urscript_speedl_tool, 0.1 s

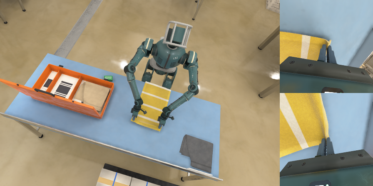R 158 1551 578, -11 91 -41, -23 -42 -88, 4. L 405 1553 511, -11 91 -41, -24 -42 -87, 6. Base. Camera 1599, 12 87 48, 99 -14 0

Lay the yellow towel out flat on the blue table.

speedl(in_tool([0.003, 0.016, 0.019, -0.04, -0.01, -0.01]), a=5) # right
rq_move(255) # right
speedl(in_tool([-0.002, 0.021, 0.022, 0.00, 0.00, 0.00]), a=5) # left
rq_move(238) # left
set_base([0.000, 0.000, 0.00])
